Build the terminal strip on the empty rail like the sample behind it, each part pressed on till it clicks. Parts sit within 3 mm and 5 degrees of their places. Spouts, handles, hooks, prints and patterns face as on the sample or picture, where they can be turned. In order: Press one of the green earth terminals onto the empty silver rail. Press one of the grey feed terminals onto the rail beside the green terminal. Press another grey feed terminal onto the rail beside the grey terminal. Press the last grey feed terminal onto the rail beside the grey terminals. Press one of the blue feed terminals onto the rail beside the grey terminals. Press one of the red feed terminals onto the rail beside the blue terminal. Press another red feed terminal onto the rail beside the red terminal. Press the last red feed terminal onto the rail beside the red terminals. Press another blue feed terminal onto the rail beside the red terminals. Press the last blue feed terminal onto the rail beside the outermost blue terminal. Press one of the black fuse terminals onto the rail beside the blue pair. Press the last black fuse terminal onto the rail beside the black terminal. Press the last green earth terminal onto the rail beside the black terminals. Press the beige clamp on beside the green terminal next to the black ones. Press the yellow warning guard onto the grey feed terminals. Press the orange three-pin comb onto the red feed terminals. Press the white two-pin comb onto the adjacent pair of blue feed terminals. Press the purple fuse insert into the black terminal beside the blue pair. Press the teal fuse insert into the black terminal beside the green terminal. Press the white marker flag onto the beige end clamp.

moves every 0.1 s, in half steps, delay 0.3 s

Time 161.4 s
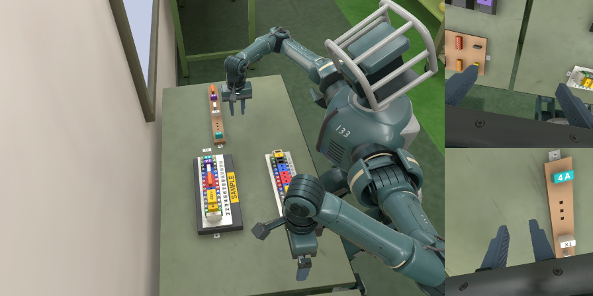C547 R492737519501600499400501490029e540697576 L522692346499600501492499600110e586672323

R455502601e518494508
R455502601
R455504601
R455510601
R457514596
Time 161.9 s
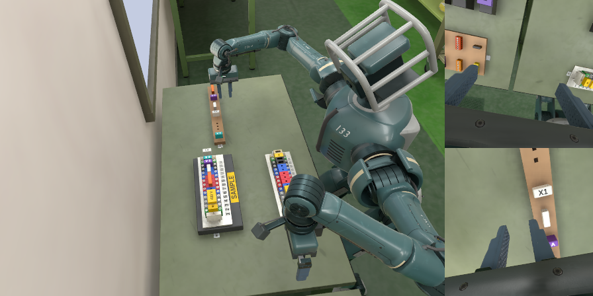C547 R481738546501600499400501490029e546697579 L522692346499600501492499600110e586672323

R468514572503500501500
R478514549
R479528540
R480542542
R487532528
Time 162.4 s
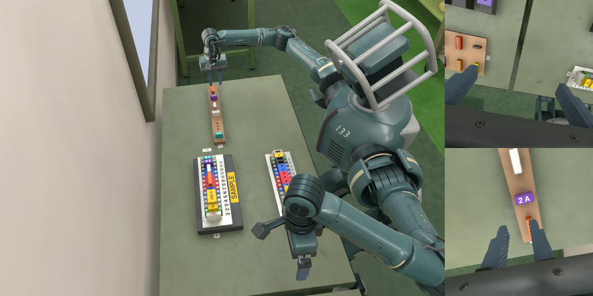C547 R472741568501600500400501490029e545698578 L522692346499600501492499600110e586672323

R495512510
hold
hold
hold
hold
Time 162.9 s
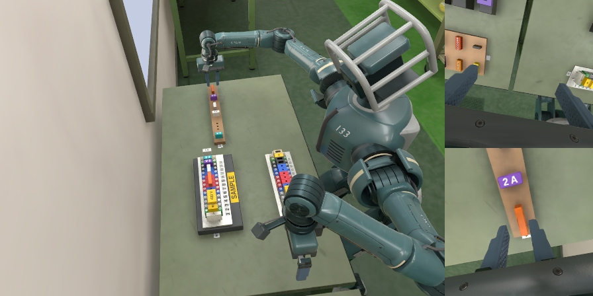C547 R469747574500600500400500490029e543699578 L522692346499600501492499600110e586672323

hold
R499498498
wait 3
R497510499500502500500
R496522500
R496534501
R498536501
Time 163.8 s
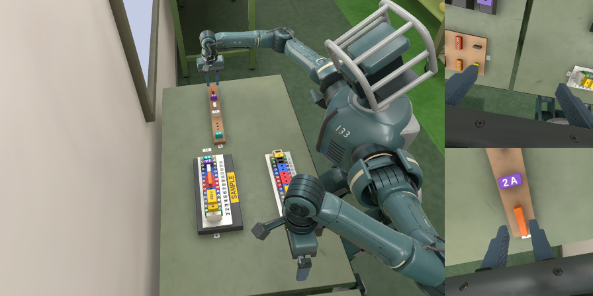C547 R469747574500600500400500490029e543700578 L522692346499600501492499600110e586672323

R498526501
hold
R500500500
hold
R500498500500500500471
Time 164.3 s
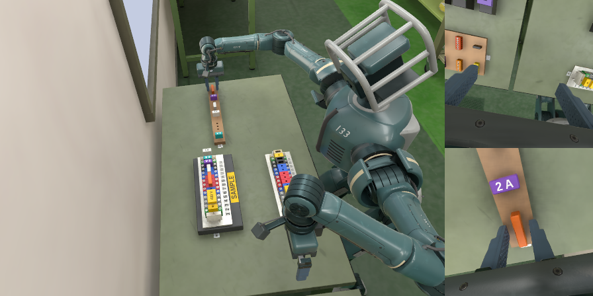C547 R468754574500600500400500491029e543701577 L522692346499600501492499600110e586672323

R500500500
hold
hold
hold
hold
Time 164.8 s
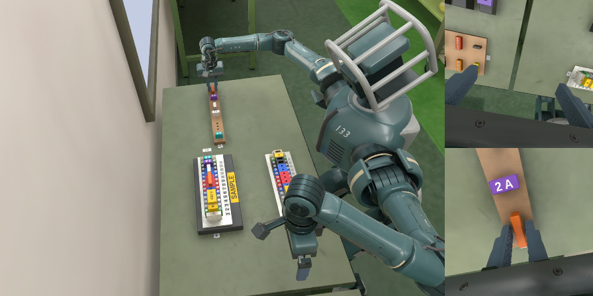C547 R468754574500600500400500491012e543701577 L522692346499600501492499600110e586672323

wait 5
R501502502
hold
hold
hold
R502480499
R502458495
R510438477
R521432454
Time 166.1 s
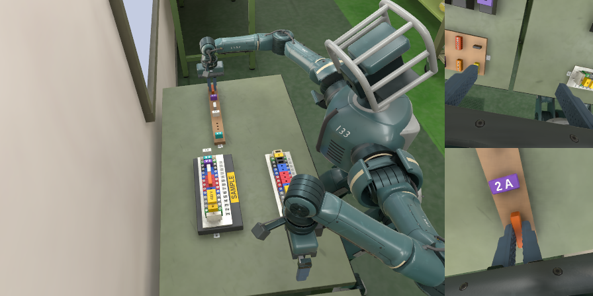C547 R468753574500600500400500491011e543701577 L522692346499600501492499600110e586672323

R535442429
R543458411
R546474403e513490506
R549484398
R551492397
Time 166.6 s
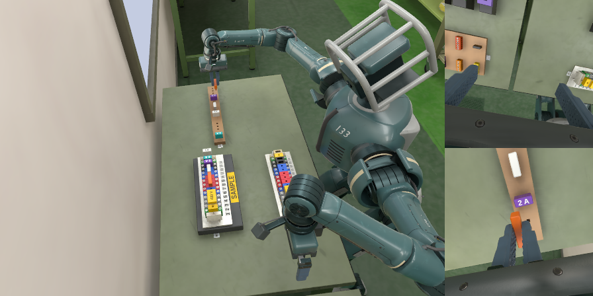C547 R475738560500600501400500491011e546698579 L522692346499600501492499600110e586672323

R550498395497500499500
R549500393
R548500396
R548500396
R548500396e464484478
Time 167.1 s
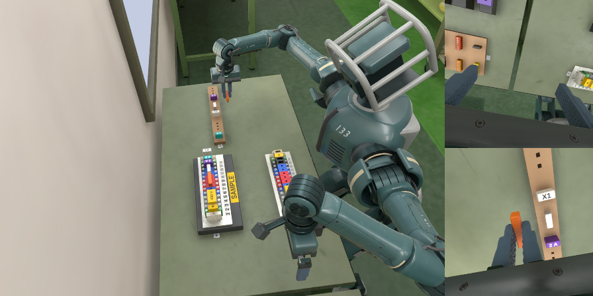C547 R489735530500600500400500491011e545697578 L522692346499600501492499600110e586672323

R550502395e457482471
R550500395
R550500395
R549500398497498499500
R550500395
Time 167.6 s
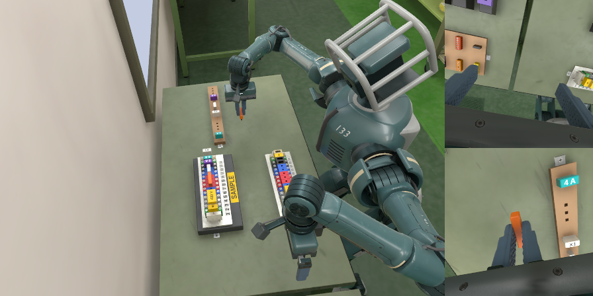C547 R501735505500600501400500491011e534694571 L522692346499600501492499600110e586672323

R550500395
R549500398e439478414
R549500398e443478408
R549500398e449478400
R550500395e455480389
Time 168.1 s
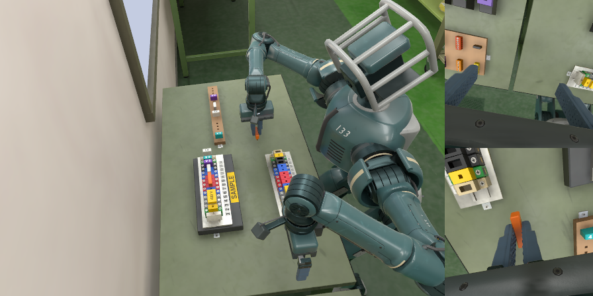C547 R514736478501600500401501490011e517690553 L522692346499600501492499600110e586672323

R551504397e465480387
R548504400e474486388
R535502429
R520504456
R517510461
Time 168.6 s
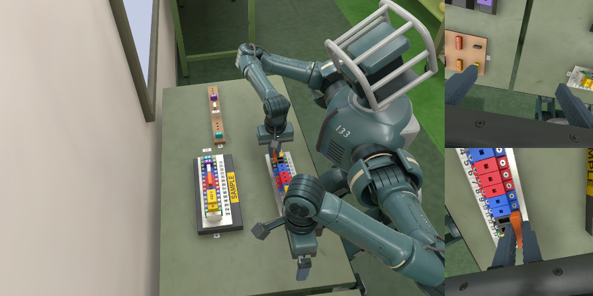C547 R527736451501600500400501490011e506685523 L522692346499600501492499600110e586672323

R522516455
R515512466
R506506487
hold
hold
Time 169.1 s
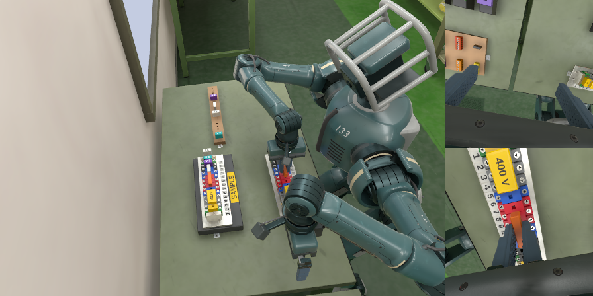C547 R532739440501600500401501490011e505685510 L522692346499600501492499600110e586672323

R501504502
R501510502
R501512502
R500512500
R500514500
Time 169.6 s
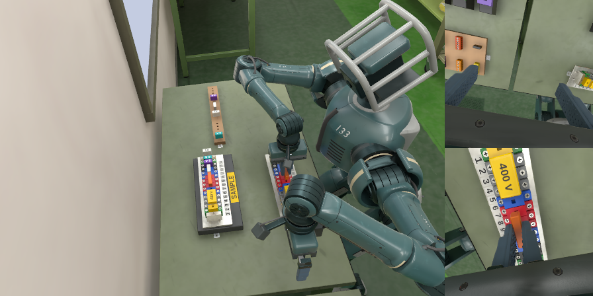C547 R532740440501600500400501490011e504685510 L522692346499600501492499600110e586672323

R500518500
R500520500
R500522500
R500526500
R500534500
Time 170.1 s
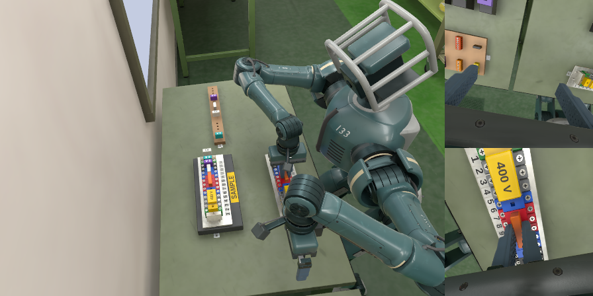C547 R533743440501600500400501490011e504687510 L522692346499600501492499600110e586672323

R500536500
R500534500
R500524500
R501514502
R500506500
R500500500
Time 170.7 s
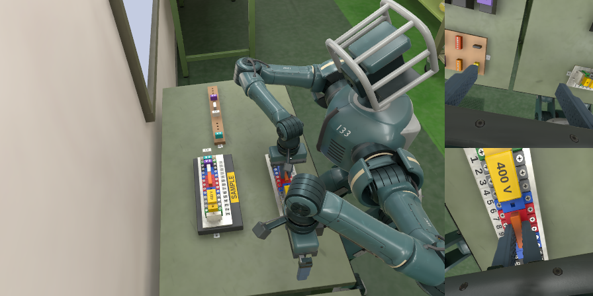C547 R533743440500600500400500490011e504687510 L523692346499600501492499600110e586672323

R500498500
hold
hold
R500498500499498498516
hold
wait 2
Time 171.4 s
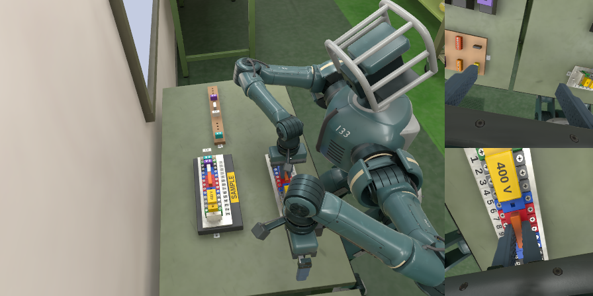C547 R533743440501600500401501490011e504687510 L522692346499600501492499600110e586672323

hold
hold
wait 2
R497484508500500500503
R489468517
R474468540
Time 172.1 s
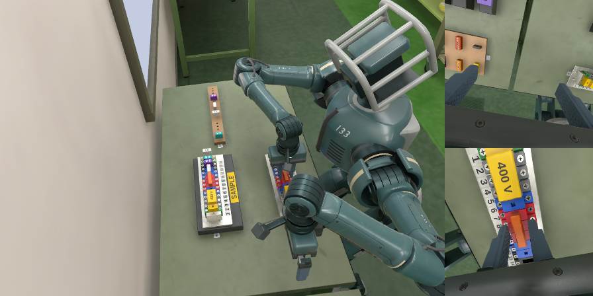C547 R533743440501600499401501489027e504687510 L522692346499600501492499600110e586672323

R462480564
R452490582
R449496590
R447500591
R447502591e537508597
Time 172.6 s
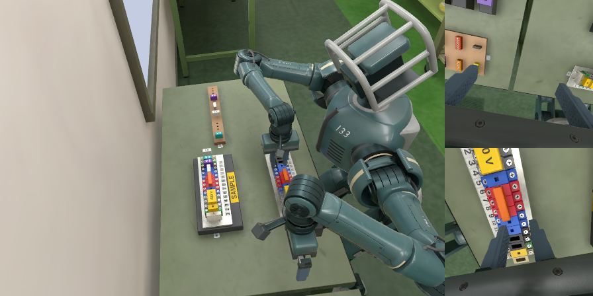C547 R525737453501600499401501489030e506686526 L522692346499600501492499600110e586672323

R445502592503500501500e542508593
R445500592
R445500592
R446500593
R447500591
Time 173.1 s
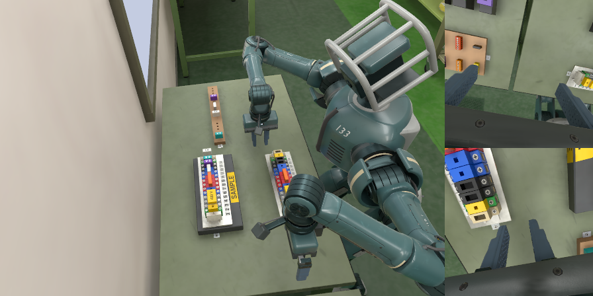C547 R511737477501600499401501489030e516690551 L522692346499600501492499600110e586672323

R447500591
R447500591
R446500593
R445502592
R446502589
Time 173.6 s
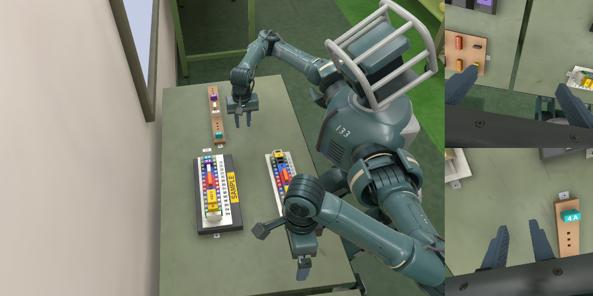C547 R497737501501600499401501489030e529694568 L522692346499600501492499600110e586672323

R447504591e529498521
R447506591
R447510591
R449516586
R463516566
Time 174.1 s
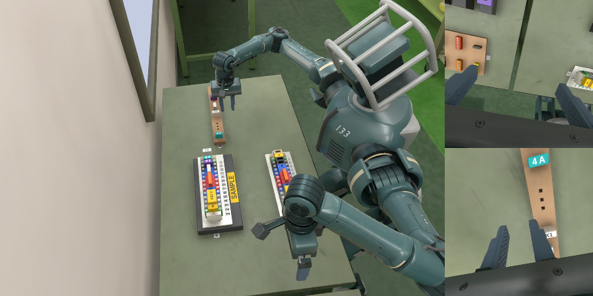C547 R482738525501600499401501489030e538696574 L522692346499600501492499600110e586672323

R474516544
R479530534
R478544536
R486532525
R495512508
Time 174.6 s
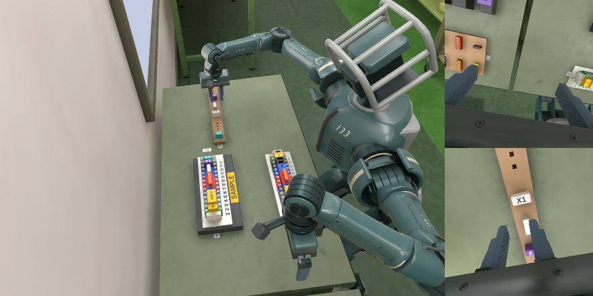C547 R473743542501600499401501489030e539698575 L522692346499600501492499600110e586672323

hold
hold
hold
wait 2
R499498498
hold
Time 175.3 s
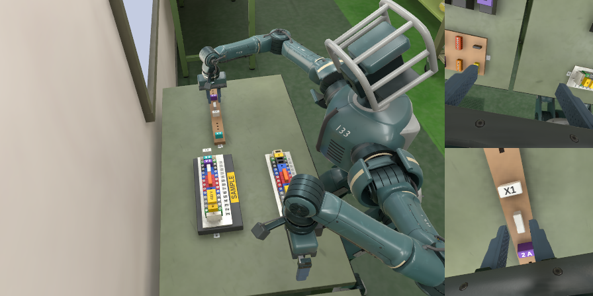C547 R471747545500600500401500489030e539699575 L522692346499600501492499600110e586672323

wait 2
R500510500501502502500
R501520502
R501532502
R499536503
R500524500
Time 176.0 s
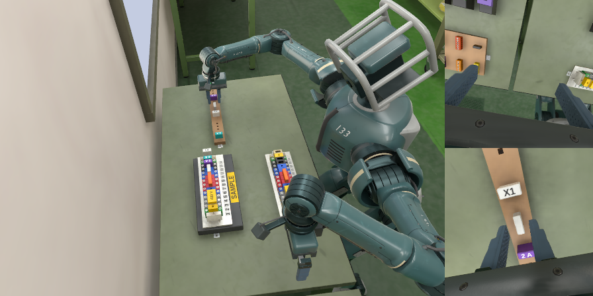C547 R471749545500600500400500490030e540699575 L522692346499600501492499600110e586672323

R500508500
hold
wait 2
R500500500500500500471
hold
hold
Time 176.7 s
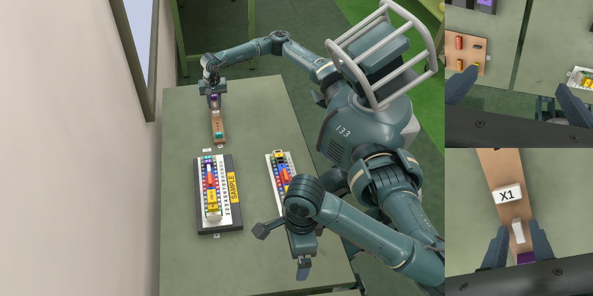C547 R471754545500600500400500490030e540701576 L522692346499600501492499600110e586672323

hold
hold
hold
hold
hold
